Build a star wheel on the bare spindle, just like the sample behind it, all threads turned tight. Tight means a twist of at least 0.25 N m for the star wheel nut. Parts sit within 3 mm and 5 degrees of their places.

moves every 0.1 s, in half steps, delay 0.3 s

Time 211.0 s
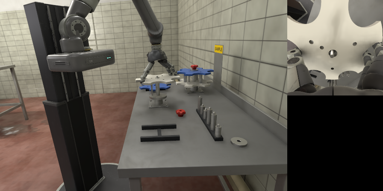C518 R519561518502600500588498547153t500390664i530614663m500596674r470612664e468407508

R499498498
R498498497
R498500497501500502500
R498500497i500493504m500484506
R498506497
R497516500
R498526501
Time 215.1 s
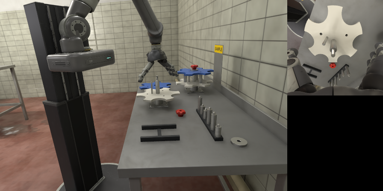C518 R518561517501600501588499547153t500381656i530619660m500618660r470619660e468407507

Rr500502498
hold
Rr500501499
hold
R506500491t500509500m500491500
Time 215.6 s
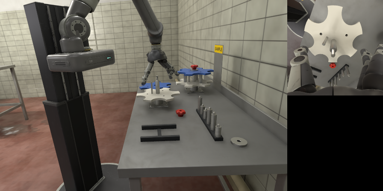C518 R518561517501600501588499547153t500405675i530624657m500592678r470624658e468407507

R517502472t500512500m500488500
R530504450t500511499m500489499
R543504427500498500500t500509499m500490499
R553504410t500508500m500489500
R557506399500498500500t500507500m500488500
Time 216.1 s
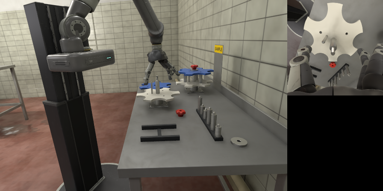C518 R521561513501600501588499547141t500417677i530623659m500580679r470625656e470408504

R560506397500496500500t500507500m500488500
R560508397498496501500t500507500m500489500e541524454
R561506399498496501500t500507500m500488500e540526457
R560506400t500508500m500488500e538526451
R560506397499498498500t500509500m500488500e537528447
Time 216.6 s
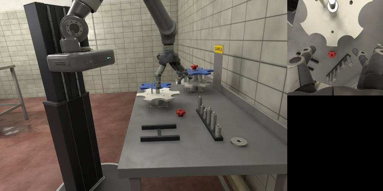C518 R535563490501600501587499549116t500427676i530623659m500565678r470625657e480411493

R560508397499496498500t500509500m500488500e536532448
R560508400t500509500m500488500e536536448
R560508400499496498500t500509500m500488500e535540446
R557512402t500510500m500488500e533544448
R551518409500498500500t500510500m500494500e531548452
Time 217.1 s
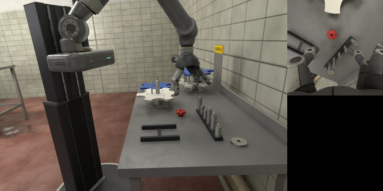C518 R552565462500600500585500552088t500437676i530623659m500548678r470625657e491419479

R540522430t500511500m500495500
R527528457t500511500m500496500
R513522480t500512500
R504510495t500512500
Rt500503499m500495499r500499501
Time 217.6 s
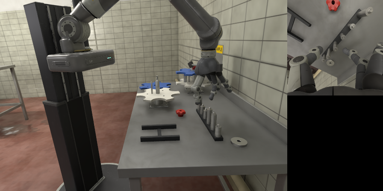C518 R567569438499600500584501554061t500450676i530623659m500534678r470625657e501432466

Rt500509498i500499501m500485496r500495504
R500500500t500502500i500502498m500499500r500499500
Rt500509498i500499500m500493498r500497502
Rt500502500i500502498m500508502r500503498
Ri500504496
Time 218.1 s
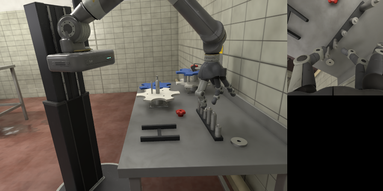C518 R568572435500600500584500554036t500464675i530622659m500523676r470622659e502435464

Ri500505496
Ri500505496
hold
R500506500i500501499m500501500
R501520502i500501499
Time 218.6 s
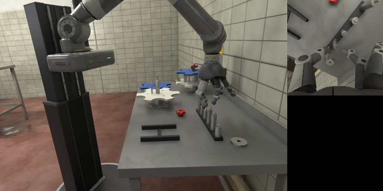C518 R568572435500600500584500554039t500467675i530622660m500529678r470625657e502435464

R501532502i500502498
R503538500
R503534500t500507501i500502498m500492500
R501526502t500511501m500488500
R500516500t500511500m500488500
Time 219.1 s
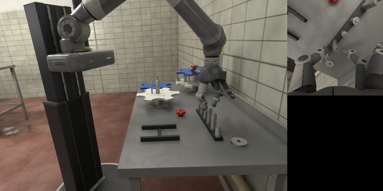C518 R569577435500600500584500554040t500467675i530623658m500530678r470625657e505439463

Rt500502499i500502498m500498499
Rt500505498i500501499m500492497r500498501
Rt500509497i500497503m500487495r500495505
Rt500512497i500493505m500482494r500493506
R498492501t500511497i500491507r500492506
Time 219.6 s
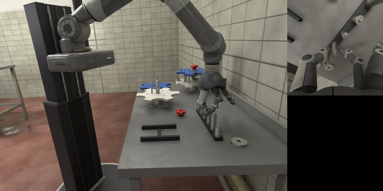C518 R569582436500600500584500554021t500476676i530622659m500520678r470625657e506442463

R498478501i500492506r500492506
R494460509i500492505r500492506
R485448524i500492505r500492505
R471446544i500492505r500492505
R455452569i500492505r500492505
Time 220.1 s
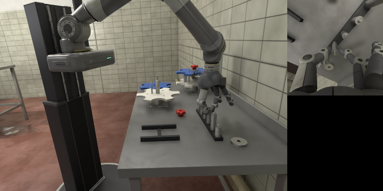C518 R569580436500600500584500554017t500478675i530613666m500518677r470615665e505441463

R445462587500500500500i500493504r500492505e461440555
R441472595e461446557
R439478596e460452553
R438480594e459458551
R438480594i500498501r500499500e457460550
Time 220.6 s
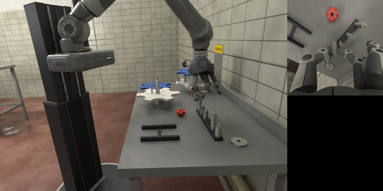C518 R559568450501600500584499554016t500478675i530601674m500518677r470603672e496425472

R439480596e456464548
R439482596503500500500e456466548
R437484595r500497501e455470547
R440488590
R445494584
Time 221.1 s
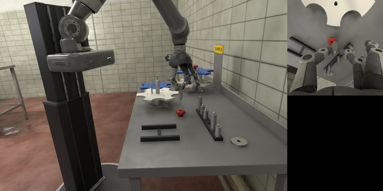C518 R540562479501600500584499554016t500478675i530598675m500518677r470599675e481411489

R459506566i500499500r500498501
R476518541
R487518520
Ri500497501
hold
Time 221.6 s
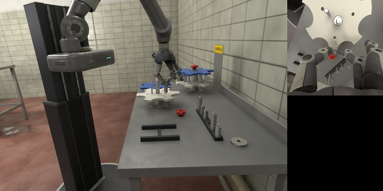C518 R526561500501600501584499554016t500478675i530597676m500518677r470596676e474408498

hold
hold
hold
hold
hold
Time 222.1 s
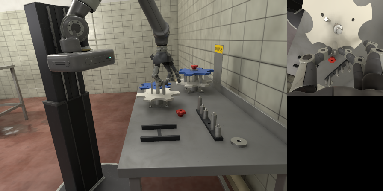C518 R525563502501600501584499554016t500478675i530595676m500518677r470595676e475409499

R500500500
R498504501497500500500
R498508501
R500512500
R500514500
R499514498
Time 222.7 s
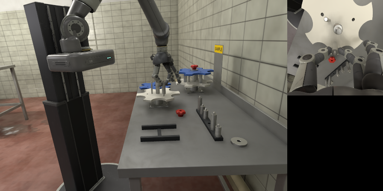C518 R525564502501600500584499554016t500478675i530594676m500518677r470595676e475409500

hold
R500500500
hold
hold
R500500500t500505498m500492497
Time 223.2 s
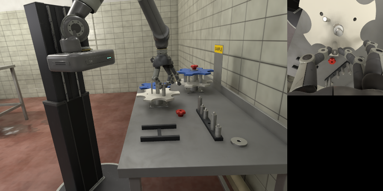C518 R525567502501600500584499554016t500478675i530594676m500518677r470595676e477411500

R500500500500498500500t500499500m500499500
R500498500t500498500m500501500
R499494498500500500500t500497500m500503500
R500482497t500497500m500504500
R503468490t500501500m500500499
R515470466t500492500i500510495m500509500r500510495
R530480440t500493500i500517491r500517491
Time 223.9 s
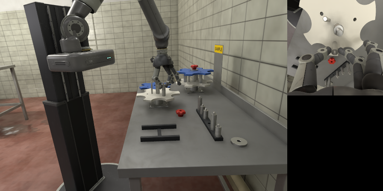C518 R525566502501600500584499554022t500475676i530594676m500520678r470595676e476410500

R545492416i500517491m500508501r500520488
R554500399i500516489r500516489
R557506392t500498500i500514489m500502500r500513490
R555508391i500511491m500501500r500509492e540528450
R555510391i500508494r500506495e541532451
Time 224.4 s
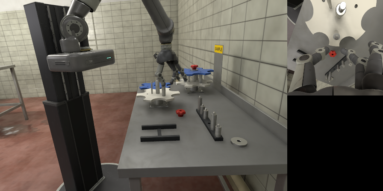C518 R531560490501600500584499554037t500469676i530609669m500529678r470610669e477409493

R555510391500500500500
R555510391
R555512391
R555512391
R555512393
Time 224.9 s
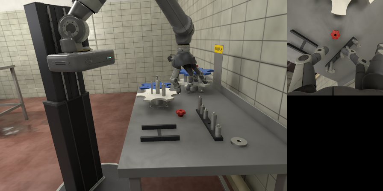C518 R547563460500600500584500555040t500467676i530625657m500530678r470624657e488416478

R551518399r500501500
R545524411
R533528438
R519528466e519536486
R508518487
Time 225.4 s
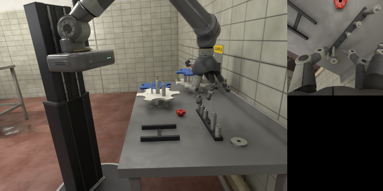C518 R563567431500600500584500555040t500467676i530625657m500530678r470625657e498429461

hold
hold
hold
hold
hold
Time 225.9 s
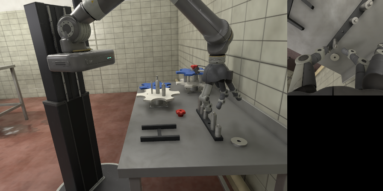C518 R568572421500600500584500554040t500467676i530625657m500530678r470624658e502438456

hold
R501514502
R502528503
R502536503
R501536502t500504500m500496500
R500530503t500512500m500488500
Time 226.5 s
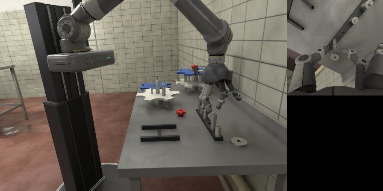C518 R568574422500600500584500554040t500467676i530625657m500530678r470624658e503440456

R501520502
R502510499t500508500m500494500
Rt500504499i500499501m500495498r500500499
R500500500t500506498i500496503m500490496r500497503
Rt500510496i500492507m500483493r500493506
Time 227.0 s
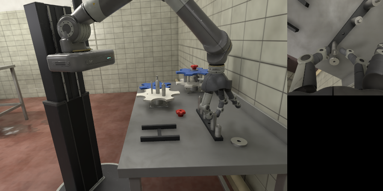C518 R568582422500600500584500554023t500475676i530625657m500522678r470624658e505444455

Ri500492506r500492506
Rt500511496i500492506r500491507
R500490500i500492506r500493505
R500476500i500492505r500492505
R495458506i500492505r500495503
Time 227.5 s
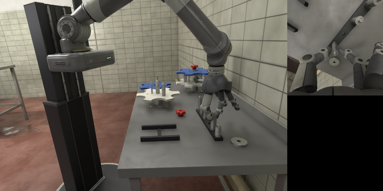C518 R569582422500600500584500554017t500478675i530618663m500518677r470617664e506444455

R488440517i500492505r500494503
R475430536500498500500i500492505r500494503
R457432563500494500500i500492504r500494503
R444444582501488502500i500495503r500493503
R439458591500478503500i500497501r500494503
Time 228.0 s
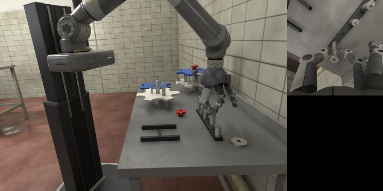C518 R567574424501600500584499554016t500479675i530606671m500518677r470606671e502437457

R436468591500470503500i500497501r500494503
R435472594501468502500e451446542
R434474595501466502500i500497501e451450542
R432474596501466502500e449454536
R434474595501468502500e447458533
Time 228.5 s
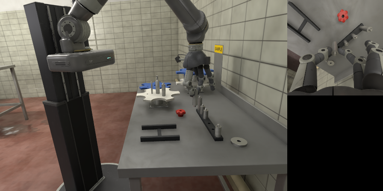C518 R552560445501600500574500567016t500479675i530598675m500518677r470597675e489418468

R435472594501468502500e447462533
R435472594501466502500
R435472594501466502500
R435474594501468502500
R437474595503468500500
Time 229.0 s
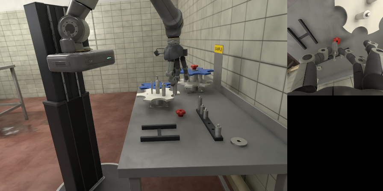C518 R534553471501600501549499587016t500479675i530595676m500518677r470595676e474405478

R435476597500470500500
R434480595500476500500
R437498590501484502500
R445520579501492502500
R458546564
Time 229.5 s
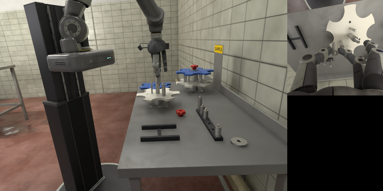C518 R516546497501600501520499598016t500479675i530595676m500518677r470595676e458397484

R471568544
R484570525e553534540
R493556510e544530529
R498534501e531520514
R499514498e512508503
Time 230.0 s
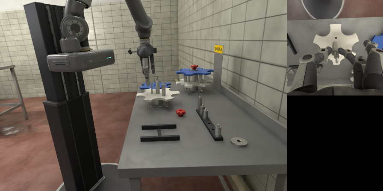C518 R502555516501600501512499599016t500479675i530595676m500518677r470595676e460399494

Re502502499
hold
hold
hold
hold
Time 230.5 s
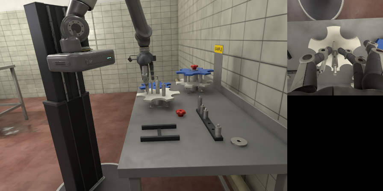C518 R501563518500600501512499599016t500479675i530595676m500518677r470595676e466403498

hold
R499498498
R498500497
hold
R498502497500500497500
R499508498
R497512500500500500500
R498514501
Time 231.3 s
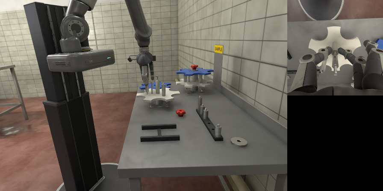C518 R500564517500600502512498599016t500479675i530595676m500518677r470595676e466403498

R500512500
R500508500
hold
hold
hold
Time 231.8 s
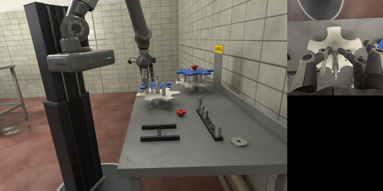C518 R500567517501600502512498599016t500479675i530595676m500518677r470595676e469405500

Rt500505498m500492498
R499500498500498500500t500499500m500499500
R499498498t500498500m500501500
R499494498500502500500t500497500m500503500
R500478500t500497500m500504500
R502456499t500501500m500500499
R508436494t500493500i500510495m500508500r500510495
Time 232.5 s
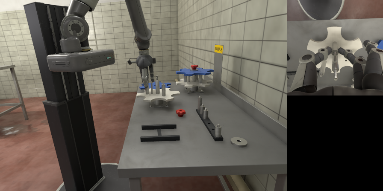C518 R500567517501600502512498599019t500477675i530595676m500519678r470595676e469405500

R519424488t500493500i500519489r500517491
R536430478t500493500i500520488m500508501r500519489
R553446467498498501500t500496500i500518487r500516489
R573472457498492501500i500511492r500512490
R589492448500482500500i500508494r500510492
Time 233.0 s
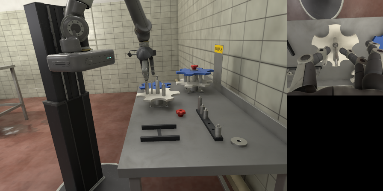C518 R502554516502600502513498599031t500472675i530603672m500526677r470603673e459398493

R597510442500470500500t500499500i500505496r500507494e561526484
R598520441497462500500e570536483
R598526441497458500500e572542473
R601526439499458498500i500501499r500501499e570544467
R601524439499458498500
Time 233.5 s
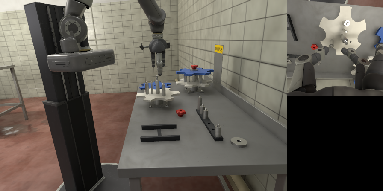C518 R523547504501600502499498600039t500468675i530623658m500530678r470623658e464400486

R600526440499458498500
R597534442499462498500
R592542443499468498500
R578554454499480498500
R561562464
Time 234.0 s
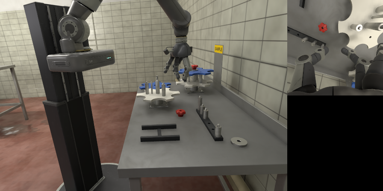C518 R551554488500600500459499591039t500467676i530624657m500530678r470624657e485413477

R536556481
R514544492
R502524499
hold
R498500501
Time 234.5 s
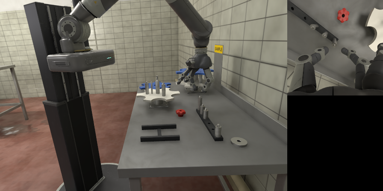C518 R570569477499600500445499584039t500467676i530624657m500530678r470624657e500431470

hold
hold
hold
hold
R498514501
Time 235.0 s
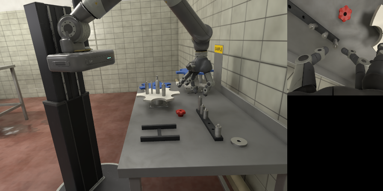C518 R570572476500600500446500584039t500467676i530624657m500530678r470624657e501432470

R498530501e510516507
R500538500
R501536502t500503500m500496500
R498530501t500511500m500488500
R500520500t500511500
R500510500t500511500m500494500
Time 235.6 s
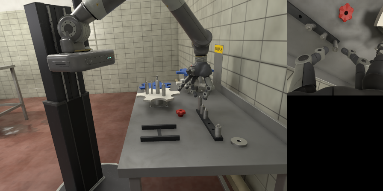C518 R570578477500600500446500584039t500467676i530624657m500530678r470624657e503436471

Rt500504500m500495500
Rt500501500m500497499
Rt500503498i500496503m500489496r500496503
Rt500508496i500493506m500484493r500493506
Rt500511496i500492506m500483493r500492506
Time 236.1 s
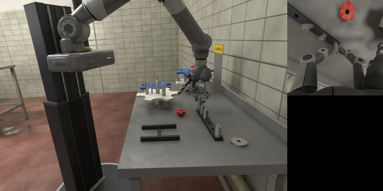C518 R570582477500600500446500584019t500478676i530624657m500520679r470624657e505439471

R500490500i500492506r500492506
R500474500i500492506m500484494r500492506
R492458509i500492505r500492505
R479444526i500492505r500492505
R462440549i500492505r500492505
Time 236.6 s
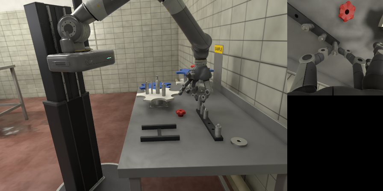C518 R570581477500600500446500584016t500478675i530615664m500518677r470615664e505438471

R443446571i500493504r500493504
R429456586501500502500i500493504r500493504
R427464593i500493504r500493504e456450551
R427468593i500494503r500494503e457458555
R425470594i500494503r500494503
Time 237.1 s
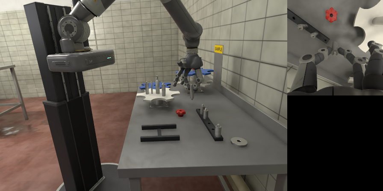C518 R560567489501600500446500584016t500478675i530604671m500518677r470603671e496426475

R425472594
R425476594
R429486589
R436498578
R453514558501500502500
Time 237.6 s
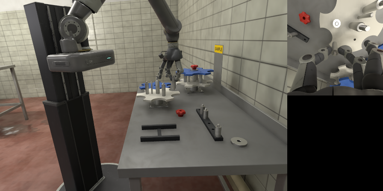C518 R539559515501600500446500584016t500478675i530596676m500518677r470595676e483413489

R472528533
R488528514
R498514504
hold
hold
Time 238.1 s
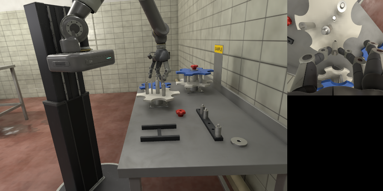C518 R526562531500600500446500584016t500478675i530595676m500518678r470595676e478412499

hold
R500498500
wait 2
R499498498
R498500497
hold
R498502497502500499500
R499508498
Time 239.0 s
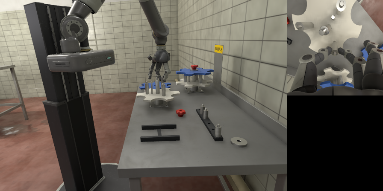C518 R526563531500600501446499584016t500478675i530595676m500518678r470595676e479413499

R499512498
R500514500
R500512500
R500508500
hold
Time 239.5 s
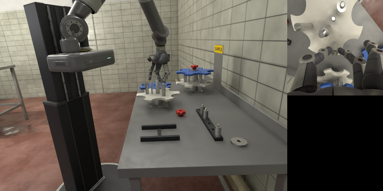C518 R525565530500600501446499584016t500478675i530595676m500518678r470595676e480413499

hold
Rt500508497m500488495
R499498498500498500500t500503499m500496499
Rt500499500m500501500
R500494500500502500500t500498500m500502500
R500478500t500496500m500503500e486486501
